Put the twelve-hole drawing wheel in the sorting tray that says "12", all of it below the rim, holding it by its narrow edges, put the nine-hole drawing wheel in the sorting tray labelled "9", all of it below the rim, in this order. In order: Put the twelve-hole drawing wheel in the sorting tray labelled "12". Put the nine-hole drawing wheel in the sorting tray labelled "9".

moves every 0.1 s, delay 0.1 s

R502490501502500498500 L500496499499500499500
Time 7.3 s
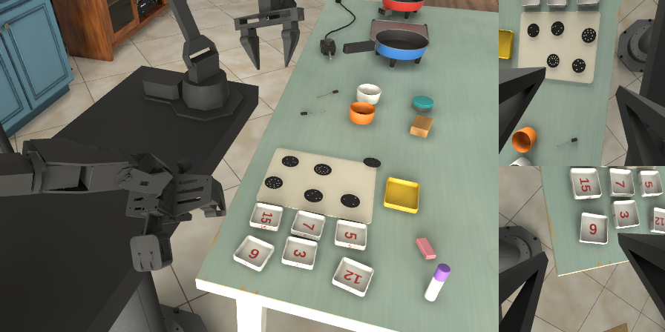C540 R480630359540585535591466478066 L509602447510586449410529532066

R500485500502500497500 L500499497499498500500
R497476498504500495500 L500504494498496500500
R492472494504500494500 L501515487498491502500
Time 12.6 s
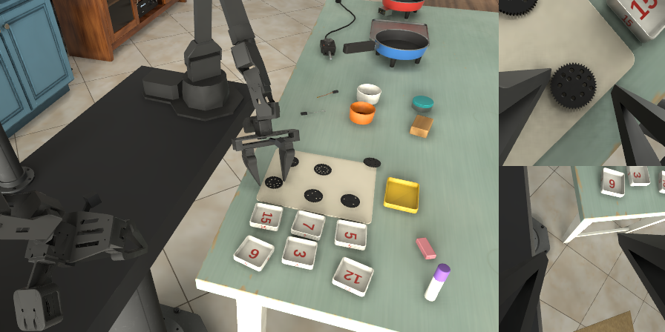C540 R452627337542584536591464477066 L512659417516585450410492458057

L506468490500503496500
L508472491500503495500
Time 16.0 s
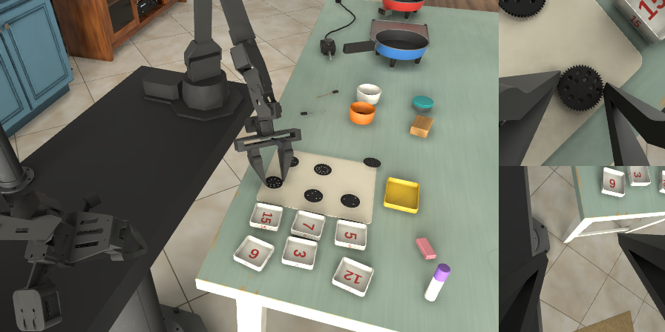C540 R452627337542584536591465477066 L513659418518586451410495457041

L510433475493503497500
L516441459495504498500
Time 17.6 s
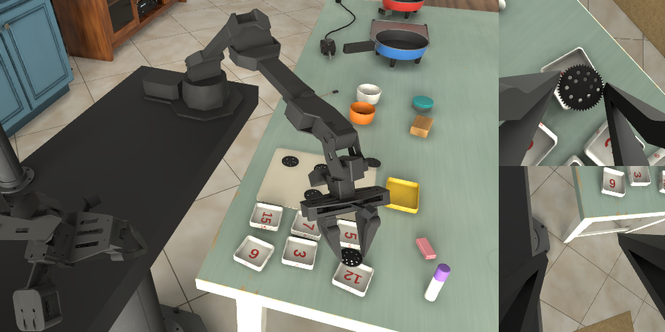C540 R452627337542584536591465477066 L543647354511584446406491467041

hold
hold
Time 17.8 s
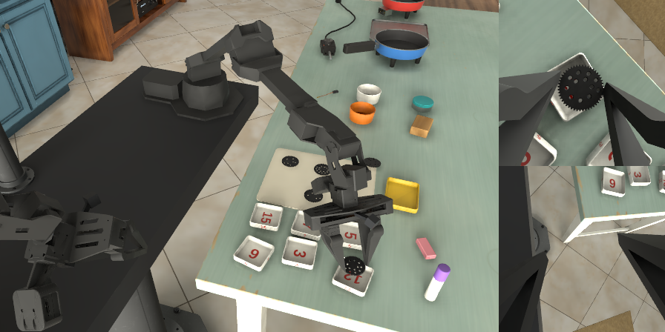C540 R452627337542584536591465477066 L544649352511584447406491467041

hold
L504497497
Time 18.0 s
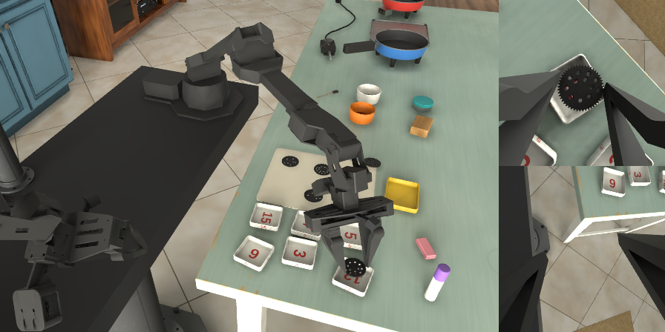C540 R452627337542584536591465477066 L544650352511584447406491467041

L507505498
L508513500498499500500
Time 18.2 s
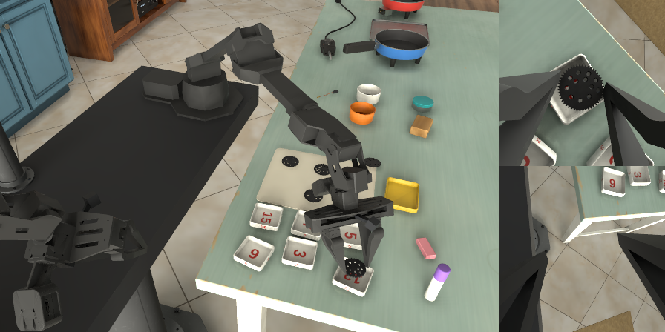C540 R452627337542584536591465477066 L544650352510584446406491467041

L508517502
L506516503
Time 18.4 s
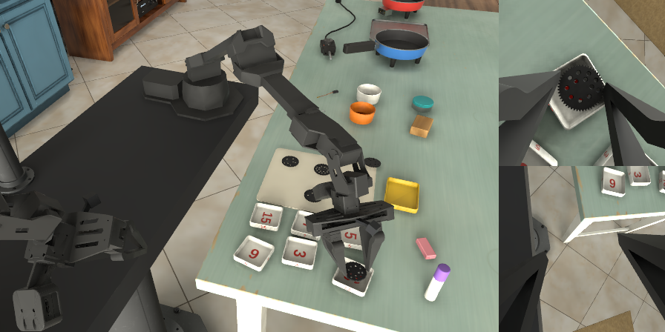C540 R452627337542584536591465477066 L545653352511583446406491467041

L504512503
hold
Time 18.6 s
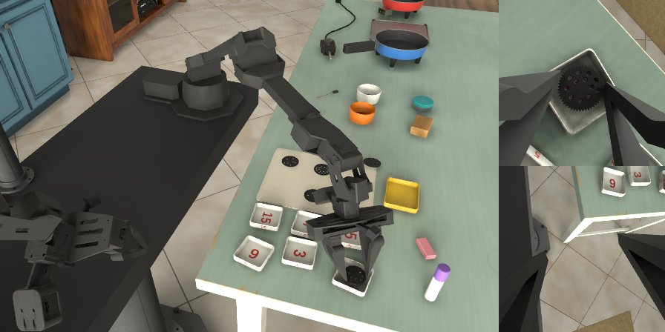C540 R452627337542584536591465477066 L545656352510584446406490467041

hold
hold
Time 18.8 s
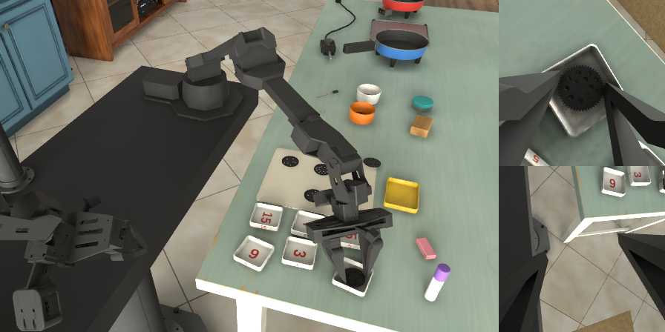C540 R452627337542584536591465477066 L545658353510584446406490467041

hold
L503495500499500500510
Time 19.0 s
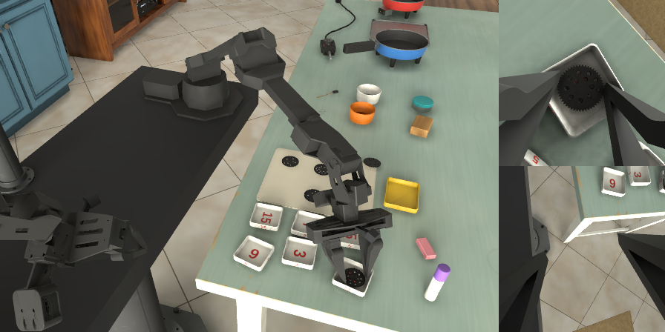C540 R452627337542584536591465477066 L545658353510583446406490467041

L503495500499500500503
hold
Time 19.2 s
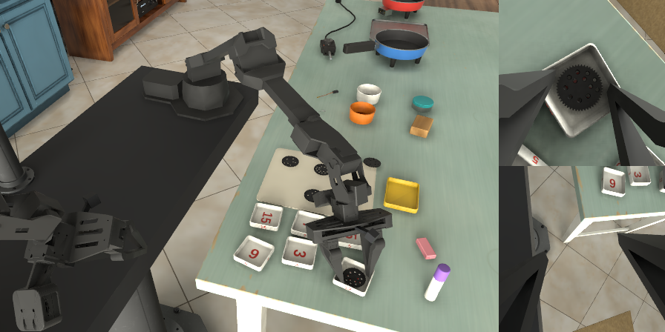C540 R452627337542584536591465477066 L545658353510583446406490467049

hold
L502495499
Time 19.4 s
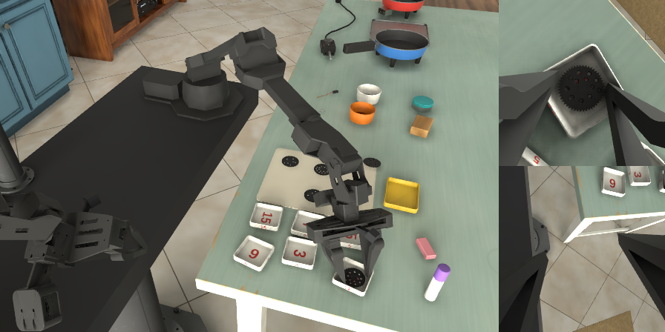C540 R452627337542584536591465477066 L546658353510583446406490467044

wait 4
L504473496497500498500
L505453494495500496500
L505438494493500496500
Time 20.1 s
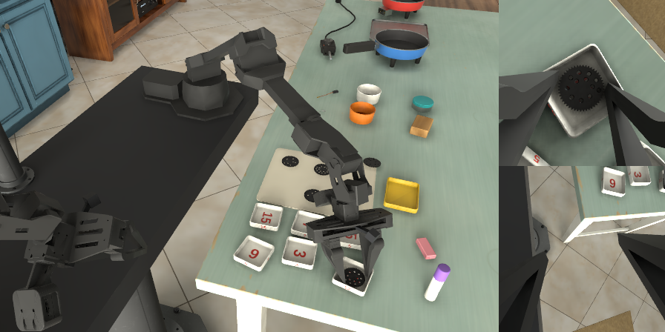C540 R452627337542584536591465477066 L545658353510584446406490467044

L505427496493501496500
L508419510493504496500
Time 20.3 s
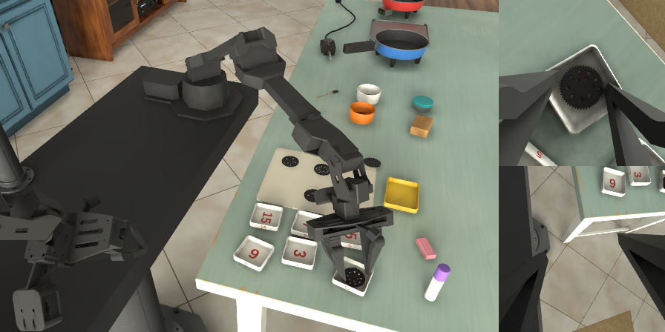C540 R452627337542584536591465477066 L545656353510584447406490467044

L514418528493507495503
L523428547494509494500
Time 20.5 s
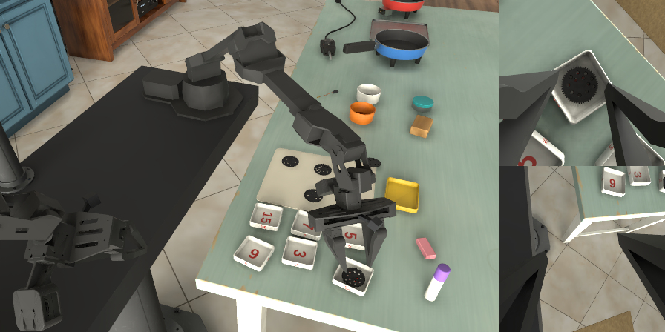C540 R452627337542584536591465477066 L546649354508584446405490470045

L530443561494509494500
L532454568495509494500
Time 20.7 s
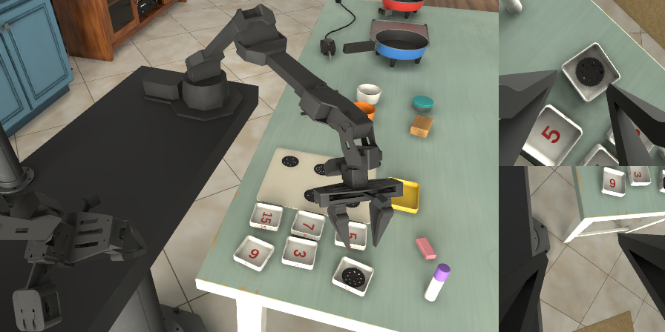C540 R452627337542584536591465477066 L549643362506583445403492476047

L531462572496509495503
L527467573496509495500
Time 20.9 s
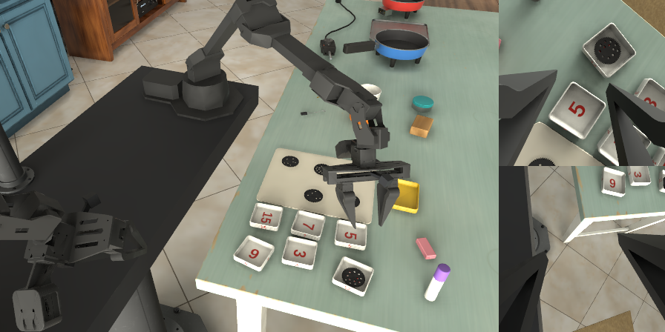C540 R452627337542584536591465477066 L553641373504583445402493482050

L523471573496509495500
L521473571497509495500
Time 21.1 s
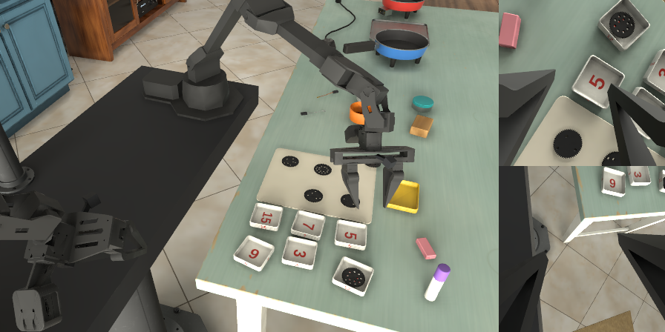C540 R452627337542584536591465477066 L557641384502583445401494488050

L522475570497510495503
L523476570497510494500
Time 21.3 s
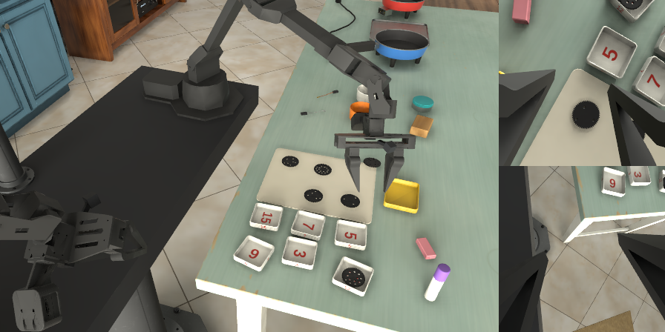C540 R452627337542584536591465477066 L560641395499583445400495494053

L524478571497510494500
L524483571498510495500
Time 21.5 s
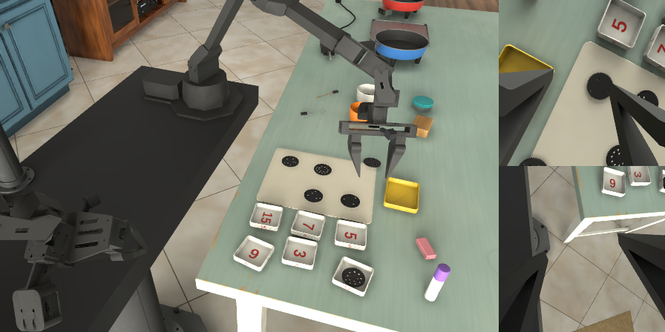C540 R452627337542584536591465477066 L564642406497583445400496500053

L524490570499510496503
L522502565499509497500
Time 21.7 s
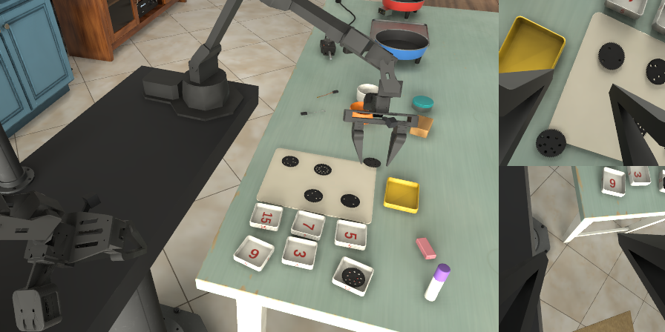C540 R452627337542584536591465477066 L567642417494584445400497506056

L519513557500508498500
L515517542500506499500
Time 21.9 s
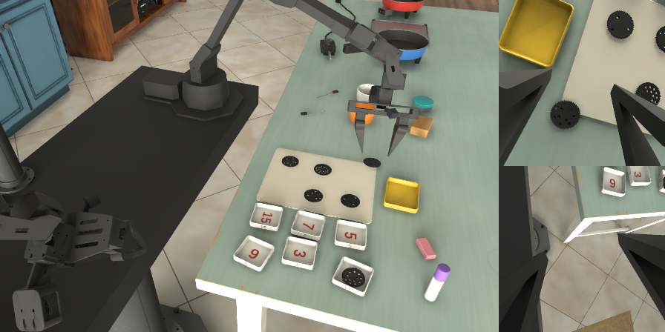C540 R452627337542584536591465477066 L571644427493584446401499512056

L510518527500504500500
L505512515
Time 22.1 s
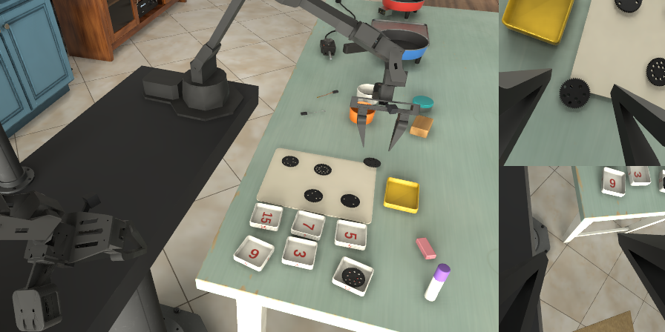C540 R452627337542584536591465477066 L573647434491584447401500516056

hold
L501500502
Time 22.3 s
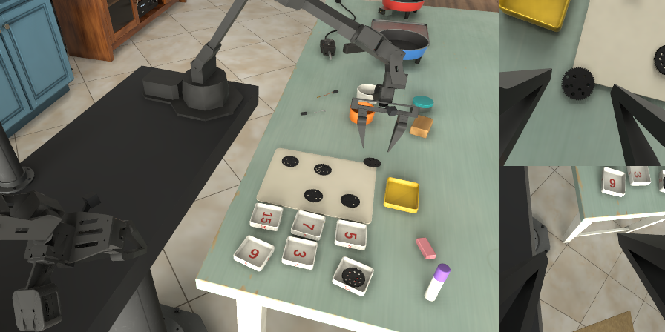C540 R452627337542584536591465477066 L574649436491584447401500517056

hold
L500500500
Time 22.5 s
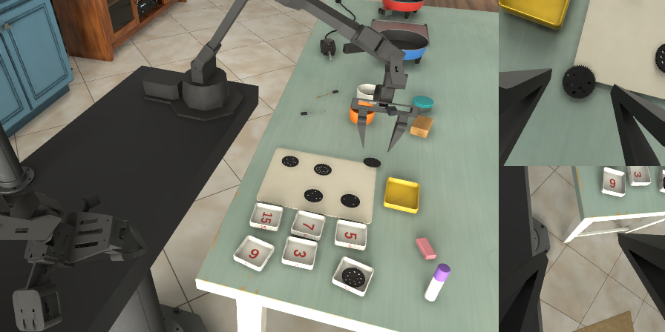C540 R452627337542584536591465477066 L574649437491584447401500517056

L501504500499500499500
L501511499498500499500
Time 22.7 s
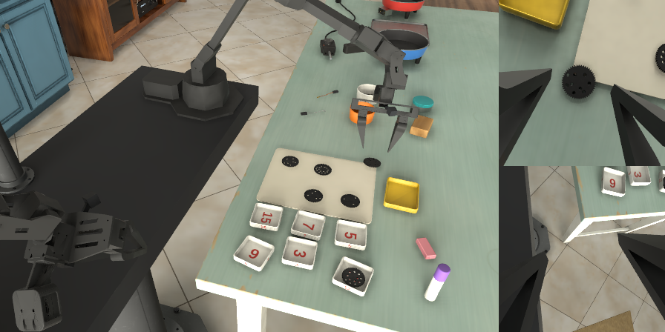C540 R452627337542584536591465477066 L574650437490584447401499517056

L502520500
R501492501 L503525501498499499500
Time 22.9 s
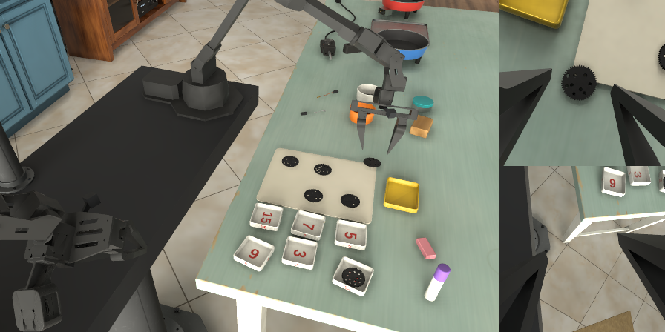C540 R452627337542584536591465477066 L574651436491584446402500517056

L503524502
L503518501
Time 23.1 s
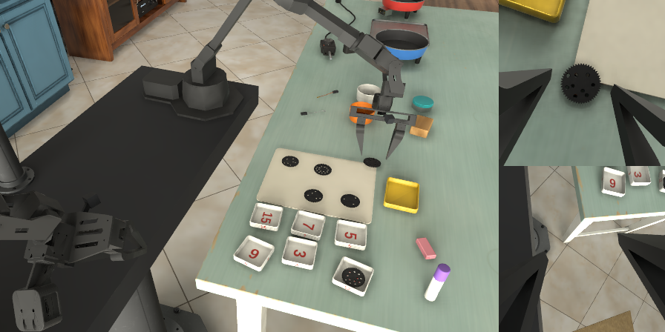C540 R452627337542584536591465477066 L574656436491583446402501517056

L503510501
hold
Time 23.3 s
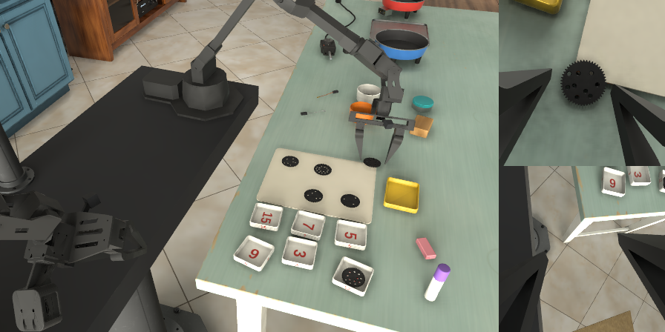C540 R452627337542584536591465477066 L575659436491583445401501517056

hold
L501502500500500499495
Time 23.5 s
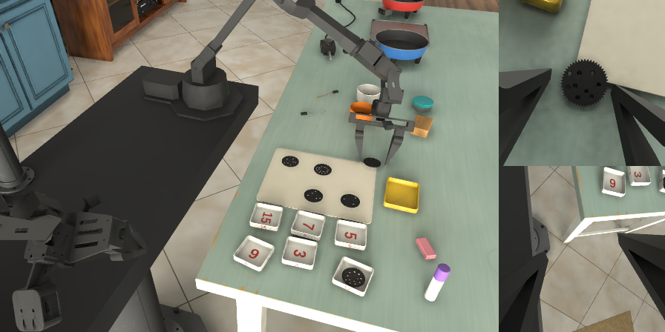C540 R452627337542584536591465477066 L575659436491583445401501517056

L500502499
L500502499500500499495
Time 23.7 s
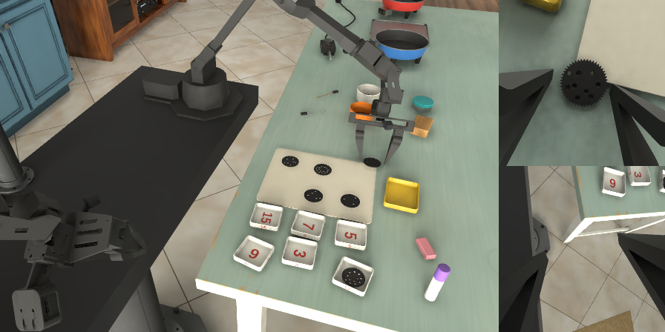C540 R452627337542584536591465477066 L575659436491583445401500517053

hold
L501502499500500499495
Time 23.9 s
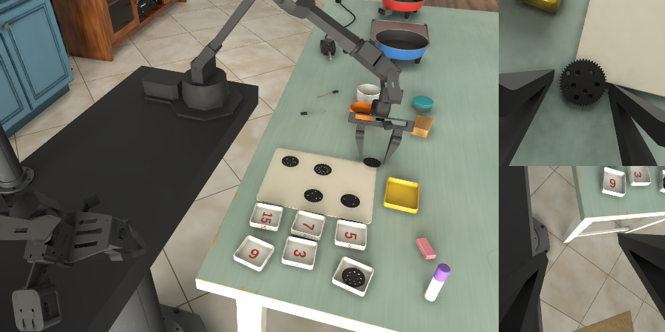C540 R452627337542584536591465477066 L574659436491583445401500517051

hold
L501502499500500499495
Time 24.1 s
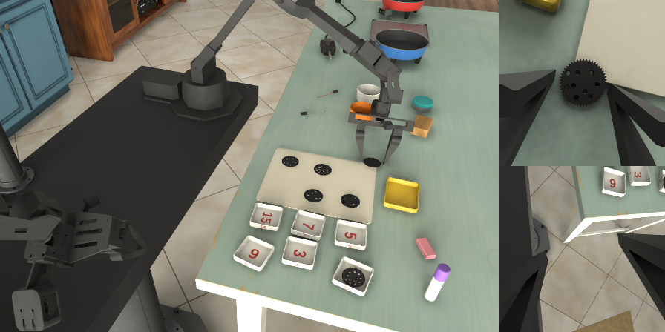C540 R452627337542584536591465477066 L574659436491583445401500517049

hold
L501502499500500499495
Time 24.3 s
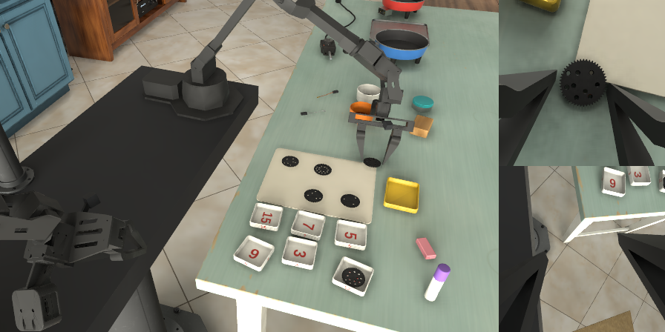C540 R452627337542584536591465477066 L574659436491583445401500517047

hold
L501502499500500499495
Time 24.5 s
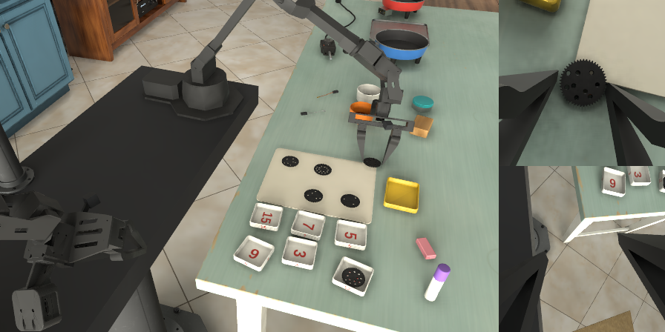C540 R452627337542584536591465477066 L574659436491583445401500517045

hold
hold
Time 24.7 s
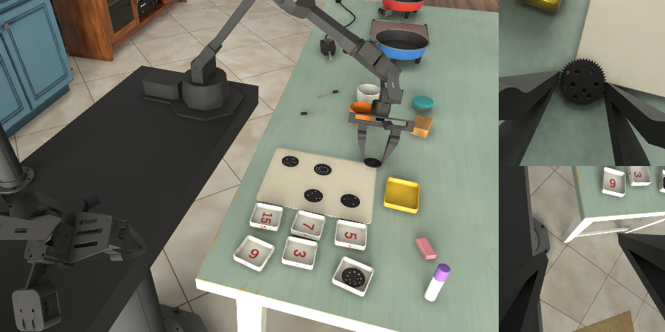C540 R452627337542584536591465477066 L574659436491583445401500517042

L501502499500500499495
hold
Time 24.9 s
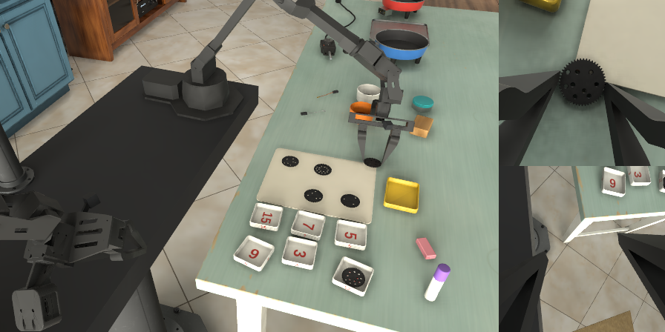C540 R452627337542584536591465477066 L574659436491583445401500517041

L501502499500500499495
L501502499500500499504
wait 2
L504482498499500497500
L505462496498500496500
L500446493498498496500
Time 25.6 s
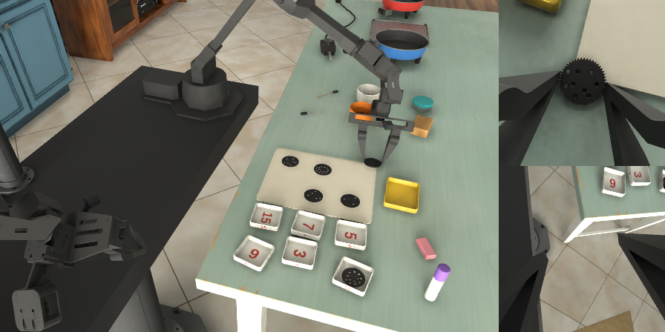C540 R452627337542584536591465477066 L575659436491583445401500516041

L492433487498496496500
L481432472498494495500
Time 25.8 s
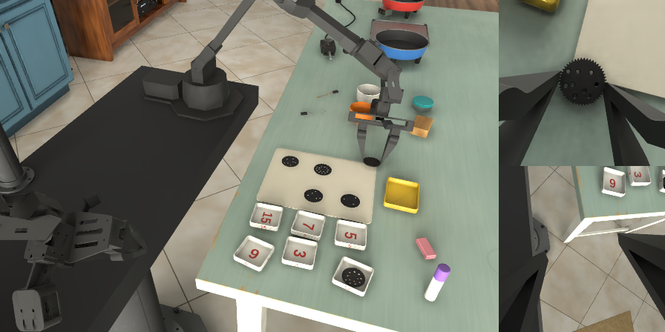C540 R452627337542584536591465477066 L574657437490583445401498516041

L467443460498493496500
L456457452498493497500
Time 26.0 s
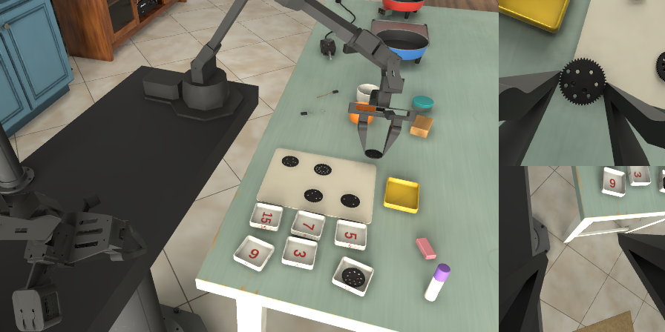C540 R452627337542584536591465477066 L572649434492583444401499512041

L451465450498493497500
L448470450498493497500
